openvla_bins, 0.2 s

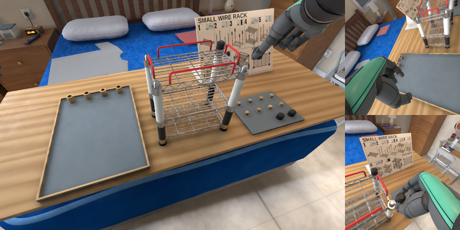R 209 -152 386, -32 44 84, 60 -59 53, 10, tips 16 30 125, 15 65 126, 7 44 68, -10 42 60, -21 40 54. L -397 -76 328, 11 72 69, -52 63 -58, 27, tips 15 -18 124, 15 -76 125, 6 -44 74, -10 -40 66, -22 -39 60. Base. Head 6 39. Camera 683, -1 -68 -73

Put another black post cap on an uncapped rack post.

121 133 138 130 129 127 0 128 128 128 128 128 128 128 128 128 128 128 128 128 128 128 128 128 128 128 128 128 73 128 128 128 128 128 128 128 128 128 128 128 128 128 128 128 128 128 128 128 128
